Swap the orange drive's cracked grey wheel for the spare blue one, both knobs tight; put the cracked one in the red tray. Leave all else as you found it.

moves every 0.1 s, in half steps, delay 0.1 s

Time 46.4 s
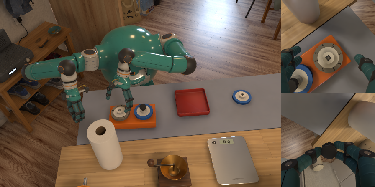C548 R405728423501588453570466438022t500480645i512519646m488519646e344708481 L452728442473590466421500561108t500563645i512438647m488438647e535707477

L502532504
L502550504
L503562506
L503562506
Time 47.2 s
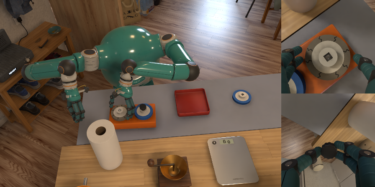C548 R405728423501588453570466438022t500480645i512519646m488519646e344708481 L453746443473590465421500561097t500557646i512443647m488443647e539717475

Lt500506500i500499500m500501501
Lt500500501i500502500m500506501
Lt500492501i500508500m500511501
Lt500486500i500512500m500515501
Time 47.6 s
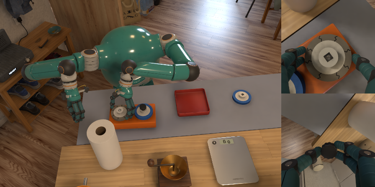C548 R405728423501588453570466438022t500480645i512519646m488519646e344708481 L453746443474590464421501561092t500555646i512449647m488444646e539717475

Lt500488500
Lt500485500i500514500m500518501
Lt500485499i500515499
Lt500484499i500516499
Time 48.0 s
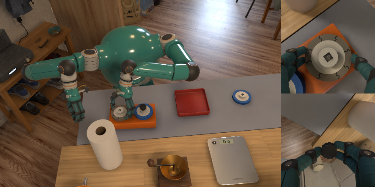C548 R405728423501588453570466438022t500480645i512519646m488519646e344708481 L453746443474590464421502561086t500552646i512450647m488448646e539717475

Li500517499
hold
L499502501
L499494501
L500480500
L500464500m500511500
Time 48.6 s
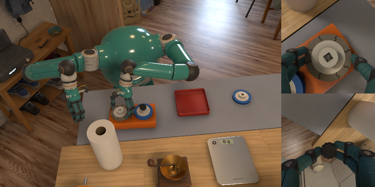C548 R405728423501588453570466438022t500480645i512519646m488519646e344708481 L453746443474590465421501561085t500553646i512450647m488450647e538716475

L506452503
L516448504
L536448509500496500500
L556454514500492500500
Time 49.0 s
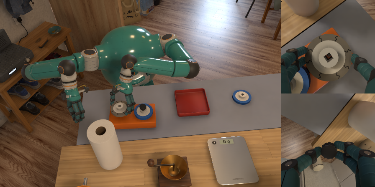C548 R405728423501588453570466438022t500480645i512519646m488519646e344708481 L455736444473590465421500561085t500553646i512451646m488451647e540711477

L578466518501484499500
L594478522503476500500
L603490525503470500500
L604498526503464500500
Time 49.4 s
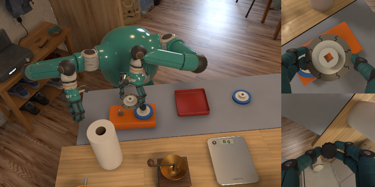C548 R405728423501588453570466438022t500480645i512519646m488519646e344708481 L470729447477590463415500552085t500553646i512451646m488451647e550709481

L604500526504462498500
L604500526504462498500e570492551
L604500526503464497500e572482564
L604498526501464499500e571480574
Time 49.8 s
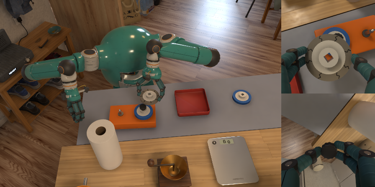C548 R405728423501588453570466438022t500480645i512519646m488519646e344708481 L493729453487591460404499527085t500553646i512451646m488451647e566708491

L606498525503464500500e562490571
L606500525504464498500e556498569
L603502525504464498500
L598508523503466500500
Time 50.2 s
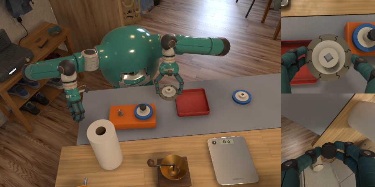C548 R405728423501588453570466438022t500480645i512519646m488519646e344708481 L519729459500592460400499498085t500553646i512451646m488451647e583706510

L591524522501472499500
L580542520501480499500
L560558515501488499500
L541566508
